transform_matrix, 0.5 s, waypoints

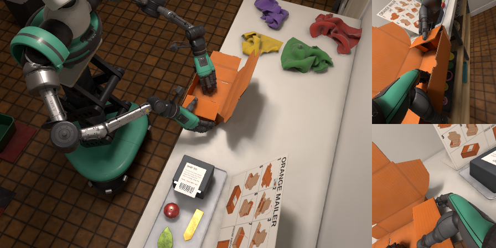R 611 -73 873, 30 79 -54, 80 -51 -32, 96, tips 22 -12 123, 20 106 123, 4 107 125, -13 107 122, -28 104 102. L 542 116 820, 1 9 -100, -63 77 7, 96, tips 15 8 122, 21 -106 124, 1 -108 125, -12 -107 122, -28 -104 102. Base. Camera 819 -864 2073, -18 51 -84, 94 34 0
right matrix: 0.525 0.797 0.297 0.611 0.335 -0.515 0.789 -0.073 0.782 -0.315 -0.537 0.873; gripper: 0.096; thumb: 0.022 -0.012 0.123; index: 0.020 0.106 0.123; middle: 0.004 0.107 0.125; ring: -0.013 0.107 0.122; little: -0.028 0.104 0.102
left matrix: -0.774 -0.634 0.006 0.542 -0.630 0.771 0.093 0.116 -0.063 0.068 -0.996 0.820; gripper: 0.096; thumb: 0.015 0.008 0.122; index: 0.021 -0.106 0.124; middle: 0.001 -0.108 0.125; ring: -0.012 -0.107 0.122; little: -0.028 -0.104 0.102
base: 0.000 0.000 0.000

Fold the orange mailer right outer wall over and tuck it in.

right matrix: 0.382 0.915 0.128 0.609 0.360 -0.275 0.892 -0.059 0.851 -0.294 -0.434 0.867; gripper: 0.084; thumb: 0.001 -0.007 0.122; index: 0.025 0.091 0.128; ring: -0.013 0.106 0.122; little: -0.027 0.104 0.102
left matrix: -0.784 -0.619 -0.049 0.539 -0.620 0.775 0.124 0.117 -0.039 0.128 -0.991 0.804; thumb: 0.014 0.008 0.122; index: 0.022 -0.106 0.125; middle: 0.008 -0.105 0.127; little: -0.028 -0.104 0.103
